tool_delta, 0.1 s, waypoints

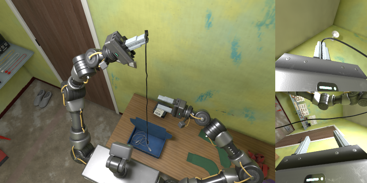R 71 879 474, -91 1 41, -1 -100 1, 80. L -2 468 486, 84 -53 -10, 51 85 -14, 3. Base. Camera 1793, -4 85 52, 100 5 0

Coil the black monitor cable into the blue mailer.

R481500530501500501500 L499500500499501500497 B500500500
